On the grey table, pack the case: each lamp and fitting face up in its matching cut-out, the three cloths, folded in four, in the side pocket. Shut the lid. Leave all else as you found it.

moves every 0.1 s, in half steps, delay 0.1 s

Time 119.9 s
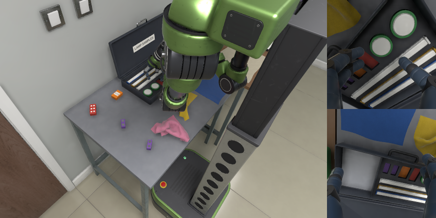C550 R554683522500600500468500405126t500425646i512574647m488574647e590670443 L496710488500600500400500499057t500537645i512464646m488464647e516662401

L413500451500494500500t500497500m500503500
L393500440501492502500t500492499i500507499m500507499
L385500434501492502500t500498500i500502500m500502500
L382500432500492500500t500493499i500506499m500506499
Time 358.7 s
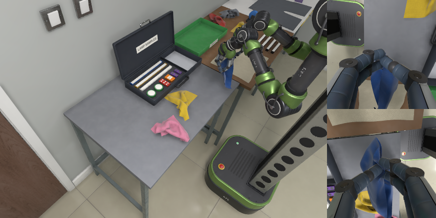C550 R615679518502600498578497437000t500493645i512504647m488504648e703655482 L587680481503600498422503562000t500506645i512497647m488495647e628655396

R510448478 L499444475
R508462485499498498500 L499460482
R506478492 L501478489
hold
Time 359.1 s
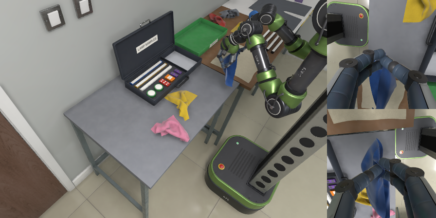C550 R616671515502600498578497438000t500493645i512504647m488504648e702655483 L587671477503600498422504562000t500506645i512497647m488495647e628655397

hold
L502498499
hold
hold
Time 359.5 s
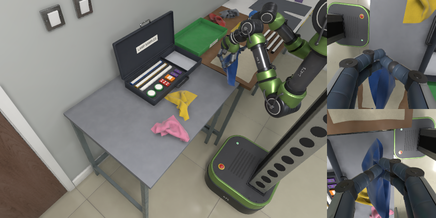C550 R616670514503600498578497438000t500493645i512504647m488504648e701655483 L587671477503600498422504562000t500506645i512497647m488495647e628655397

hold
hold
hold
hold
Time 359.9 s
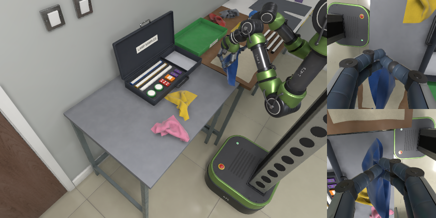C550 R616670514503600498578497438000t500493645i512504647m488504648e701655483 L587670477503600498422504562000t500506645i512497647m488495647e628655397

hold
hold
hold
hold
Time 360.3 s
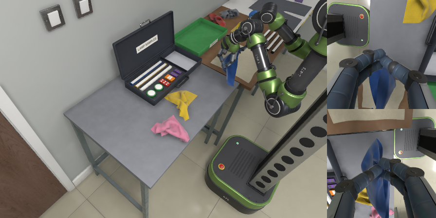C550 R616670514503600498578497438000t500493645i512504647m488504648e701655483 L587670477503600498422504562000t500506645i512497647m488495647e628655397

hold
hold
hold
Rt500506497i500495497m500495497
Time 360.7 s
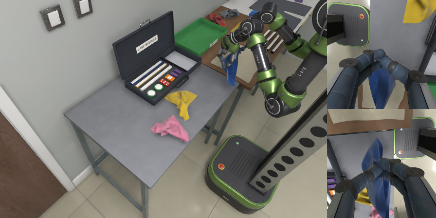C550 R616670514503600498578497438000t500493645i512504647m488504648e701655483 L587671477503600498422504562000t500506645i512497647m488495647e628655397

Rt500492499i500509499m500509499
Rt500481500i500520499m500520499
Rt500478501i500522500
Ri500517500m500517500
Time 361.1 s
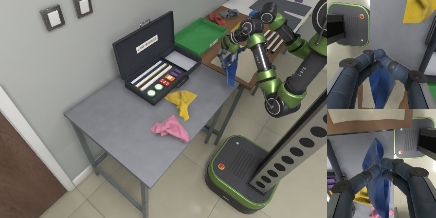C550 R616670514503600498578497438017t500481645i512515646m488515647e701655483 L587671477503600498422504562000t500506645i512497647m488495647e628655397

Rt500493500
hold
hold
hold
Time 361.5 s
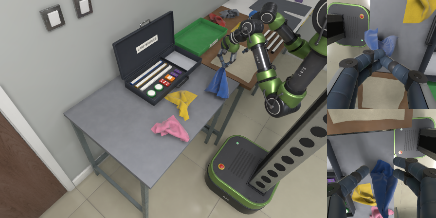C550 R616670514503600498578497438040t500471645i512528646m488527647e701655483 L587671477503600498422504562000t500506645i512497647m488495647e628655397

hold
hold
hold
R502500501501502502500 L500492500
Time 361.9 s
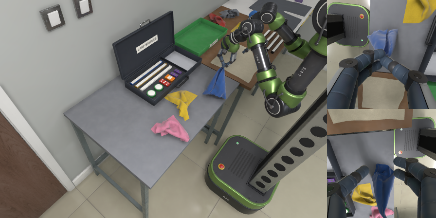C550 R616670514503600498578497438040t500471645i512528646m488528647e701655483 L587671477503600498422504562000t500506645i512497647m488495647e628655397

R504500507 L499486504
R507500517501506502500 L496474509
R510498526501508502500 L494462514
R510498533501510502500 L492452517
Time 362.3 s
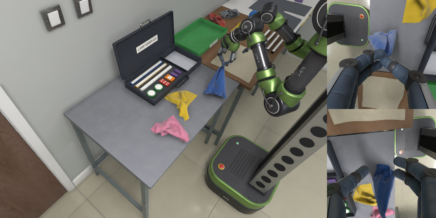C550 R617671516502600498577497436040t500471645i512528646m488528647e702655483 L586668478503600498422504562000t500506645i512497647m488495647e626655401

R511500536502510501500 L493448519
R511500538502510501500 L491446519
R513500538502510501500 L492444521
R513498538501512502500 L492444521501500502500
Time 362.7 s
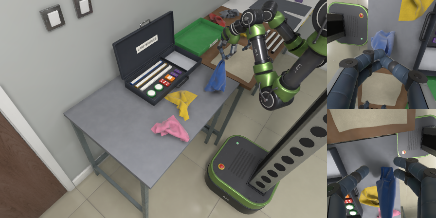C550 R618671523501600499573499432040t500471645i512528646m488528647e701655482 L584659482503600498422504562000t500506645i512497647m488495647e623654410

R513498538501512502500 L491444519
R511498536502510501500 L493448519
R510500533502508501500 L492452517
R507500525502508501500 L495462512
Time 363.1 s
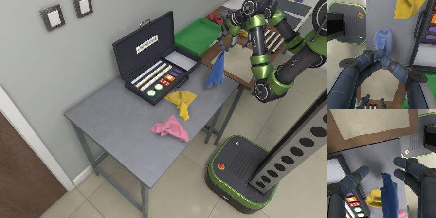C550 R620671530500600499568500427040t500471645i512528646m488528647e700655482 L583650486502600498422503562000t500506645i512497647m488495647e619653419

R507500517 L496474507
L499484504
hold
hold
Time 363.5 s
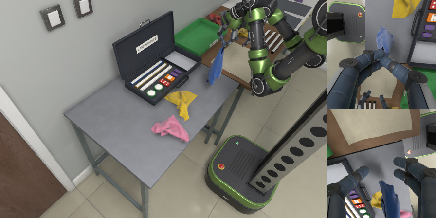C550 R621671533499600500566500425040t500471645i512528646m488528647e700655482 L582645487502600498422503562000t500506645i512497647m488495647e617652423

R501498498
hold
hold
hold
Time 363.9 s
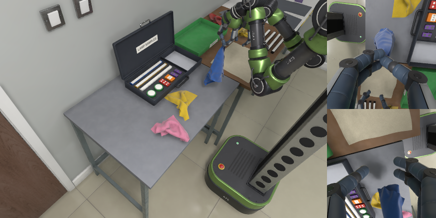C550 R621671533499600500566500425040t500471645i512528646m488528647e700655482 L582645487502600498422503562000t500506645i512497647m488495647e617652423

hold
R499498498
hold
hold
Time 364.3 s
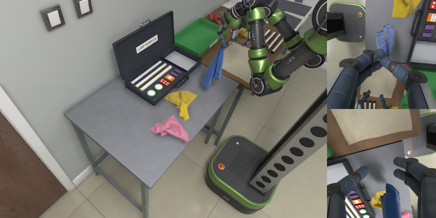C550 R621671533499600500566500425040t500471645i512528646m488528647e700655483 L582645487502600498422503562000t500506645i512497647m488495647e617652423

hold
hold
hold
hold
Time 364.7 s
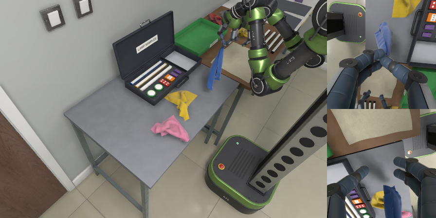C550 R621671533499600500566500425040t500471645i512528646m488528647e700655483 L582645487502600498422503562000t500506645i512497647m488495647e617652423

hold
hold
hold
hold
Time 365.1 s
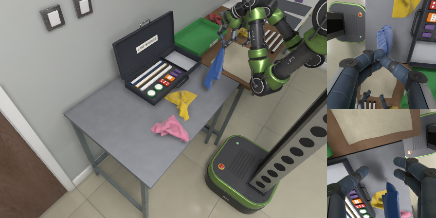C550 R621671533499600500566500425040t500471645i512528646m488528647e700655483 L582645487502600498422503562000t500506645i512497647m488495647e617652423

hold
hold
hold
hold
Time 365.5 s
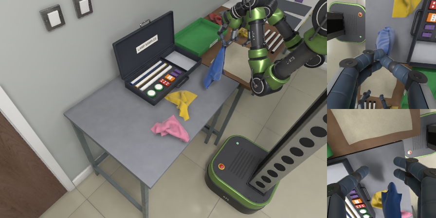C550 R621671533499600500566500425040t500471645i512528646m488528647e700655483 L582645487502600498422503562000t500506645i512497647m488495647e617652423

hold
hold
hold
hold
